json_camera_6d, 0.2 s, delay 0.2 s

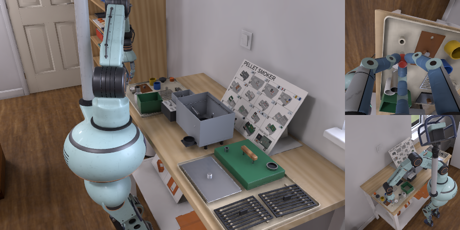R -247 -231 1790, 3 88 48, 99 -8 7, 11, tips 0 -12 146, 11 6 146, -13 7 146. Base. Camera 786, -1 -87 -50
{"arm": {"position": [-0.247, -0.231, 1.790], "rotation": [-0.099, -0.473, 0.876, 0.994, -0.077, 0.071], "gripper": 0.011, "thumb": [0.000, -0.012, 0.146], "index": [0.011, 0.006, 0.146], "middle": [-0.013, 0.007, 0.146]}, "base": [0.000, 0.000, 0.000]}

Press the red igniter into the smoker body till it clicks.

{"arm": {"position": [-0.185, -0.228, 1.699], "rotation": [-0.098, -0.472, 0.876, 0.995, -0.077, 0.070], "gripper": 0.009, "thumb": [0.000, 0.008, 0.134], "index": [-0.014, -0.008, 0.127], "middle": [0.013, -0.007, 0.127]}, "base": [0.000, 0.000, 0.000]}
